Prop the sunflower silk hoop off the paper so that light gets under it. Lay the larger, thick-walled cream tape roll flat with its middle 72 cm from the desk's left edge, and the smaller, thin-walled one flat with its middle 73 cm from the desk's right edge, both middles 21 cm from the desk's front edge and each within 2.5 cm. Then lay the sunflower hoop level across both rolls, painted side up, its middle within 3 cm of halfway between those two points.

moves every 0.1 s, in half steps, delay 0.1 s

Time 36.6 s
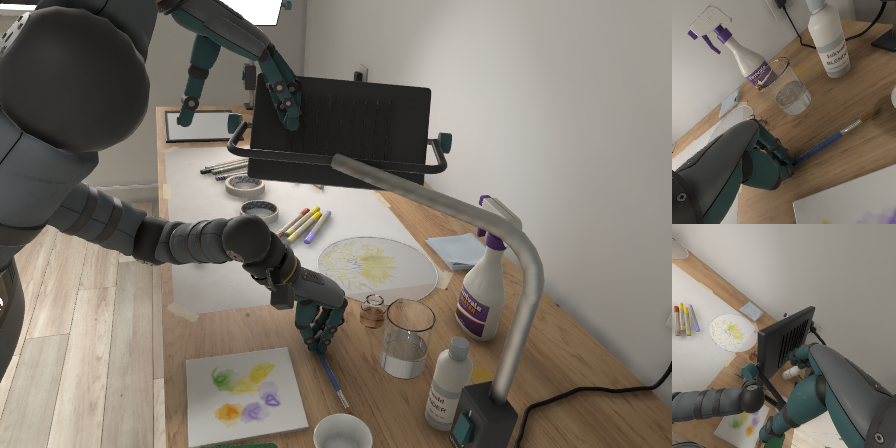C529 R474546395500600499595500531096t515488623i521606624m504606625r487607622l472604602e462521325 L504634399502600501407502462000t514462624i521450626m504449625r488453622l472452609e432613430

L507504486
hold
L497504496t502493498r499499500
hold
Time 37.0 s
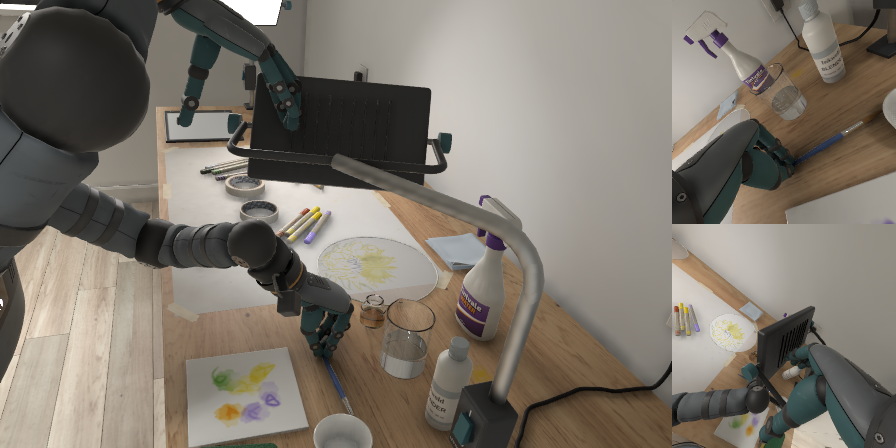C529 R474546395500600499595500531096t515488623i521606624m504606625r487607622l472604602e462521325 L506634397502600501408502462000t514462624i521450626m504449624r488454621l472452609e434612428

Lt502495499i500504499r500499500
Lt500499500i500501500r501500500
L497502496t500501500i500499500m500499500r501500500l500499500
Lt500502500i500498500m500498500r500499500l500498500
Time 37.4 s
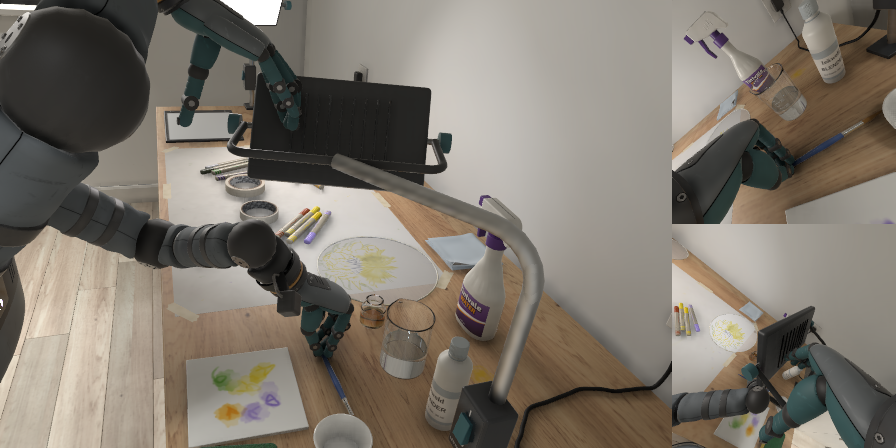C529 R474546395500600499595500531096t515488623i521606624m504606625r487607622l472604602e462521325 L506634397502600501408502462000t514463625i521449626m504449624r488454621l472452609e434612428

Lt500502500i500498500m500497500r500497500l500497500
Lt500503500i500498500m500497500l500497500
Lt501508500i500492500m500493501r500490501l500492500
Lt501515500i499486501m500488501r500486501l499484500
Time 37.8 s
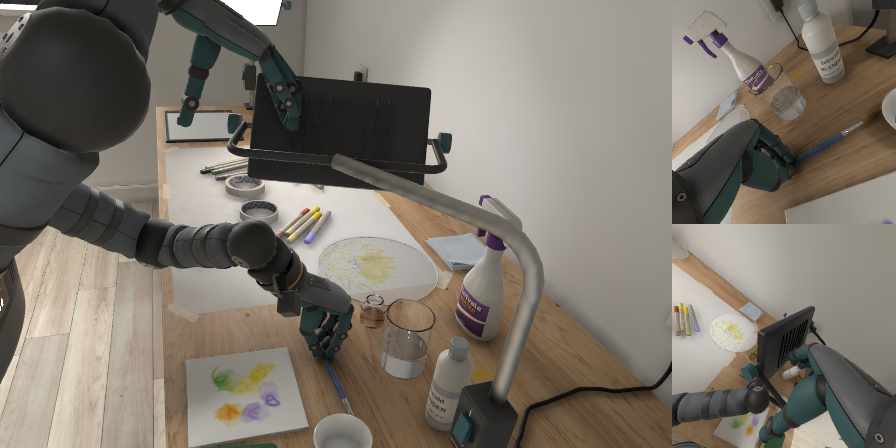C529 R474546395500600499595500531096t515488623i521606624m504606625r487607622l472604602e462521325 L506634397502600501407502462003t514464624i521446626m504446624r488451621l472448609e434612428

Lt501520499i500484499m500488500r500482501l500481500
Lt501518499i500488499m500489500r500489500
Lt501513499i500490499r499491500l501492500
Li500497500
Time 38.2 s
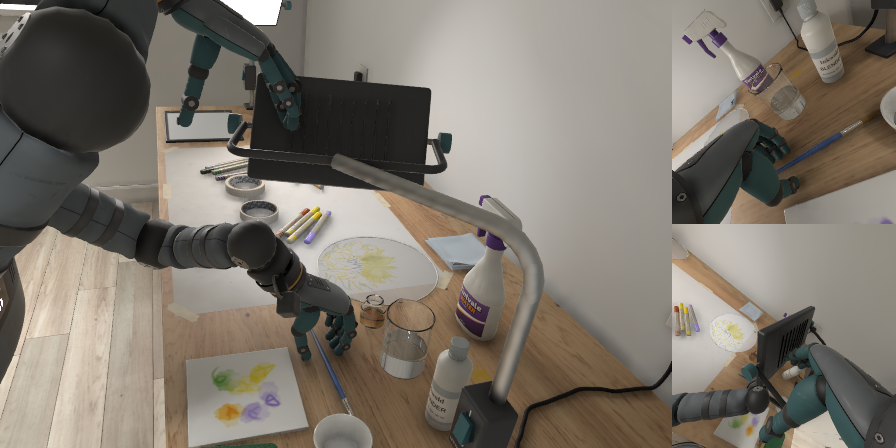C529 R474546395500600499595500531096t515488623i521606624m504606625r487607622l472604602e462521325 L505634397502600500407502462038t515483623i521430625m504431625r488433622l472429609e434613427

Lt500503500i500499500
L498498499t500494501i500502500
L498496499
L498488499t499493501
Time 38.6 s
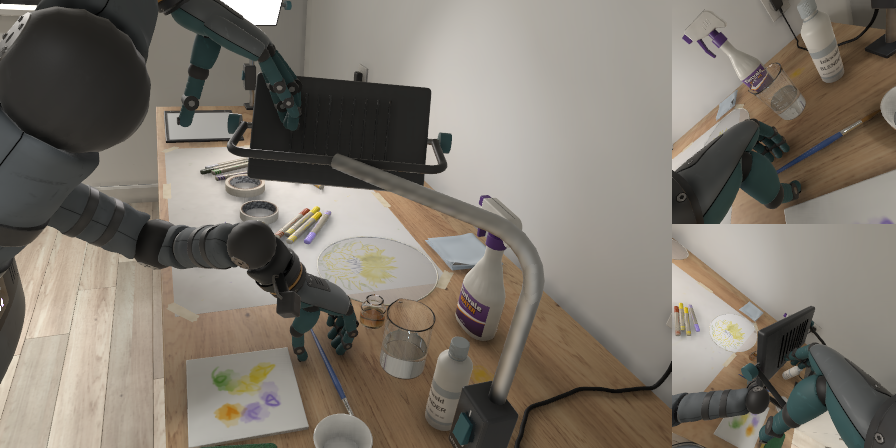C529 R474546395500600499595500531096t515488623i521606624m504606625r487607622l472604602e462520325 L505634397502600500407502462041t516485624i521429625m504430625r487429622l472427610e434613427

L497480507t499494500e506486510
L492476525t500498500i500499500
L487478549t501488498i500505499m500503499
L480486573t500498500i500500501m500500501
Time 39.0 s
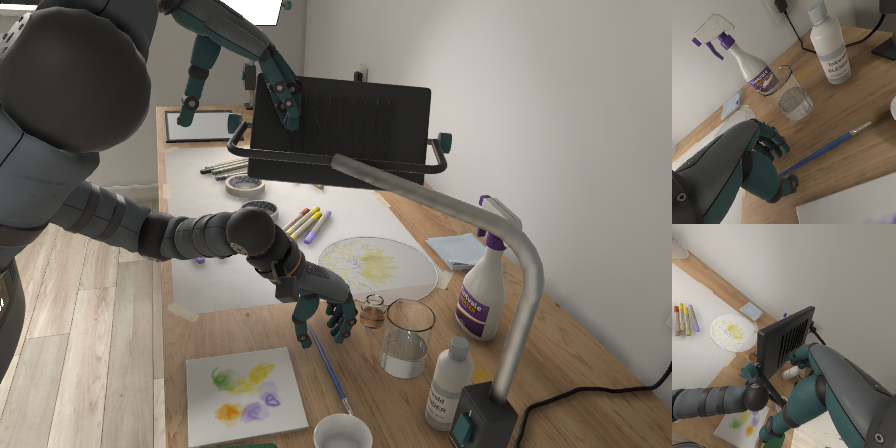C529 R474546395500600499595500531096t515488623i521606624m504606625r487607622l472604602e462520325 L504630401502600501407502462035t515479624i521429625m504430625r487429622l472427610e434611430

L479496590t500493499i500503500m500502500
L486498598t499503501i500498501m500499501
L499500598501500498500m500499500
L524502592504500491500
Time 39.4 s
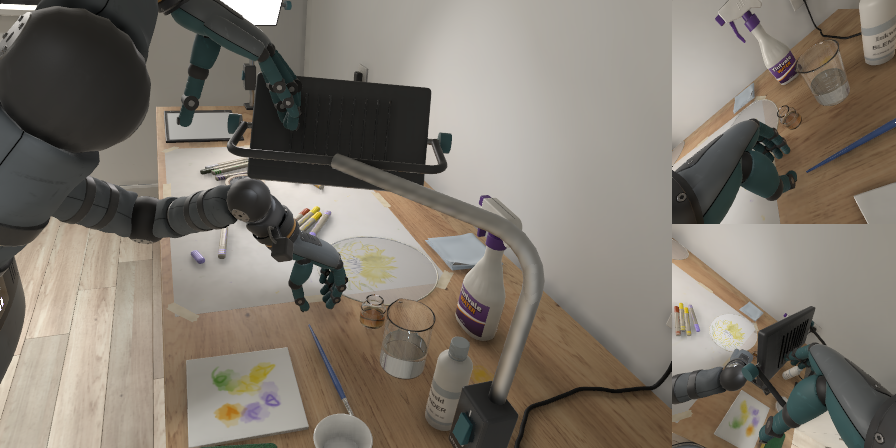C529 R474546396500600499595500531096t515488623i521606624m504606625r487607622l472604602e462520325 L501629421502600500407502462028t515474624i521431625m504431625r487429622l472427610e425609441

L544504584507500486500i500499500
L560504574508500484500t500501500
L571504568507500481500
L574504563507498481500
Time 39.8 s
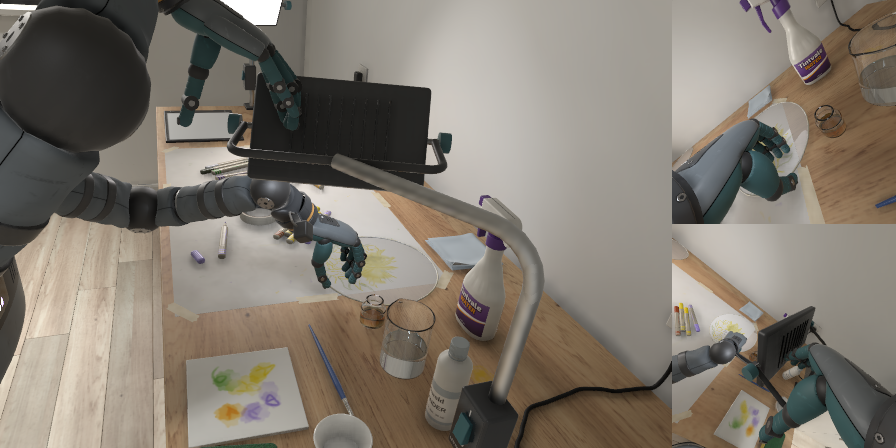C529 R474546396500600499595500531096t515488623i521606624m504606625r487607622l472604602e462520325 L513630440512599504408513463032t515476624i521430626m504430625r487429622l472427610e422607446

L570506561508498484500
L564504556508500484500
L554502544507500486500
L539502530505500489500
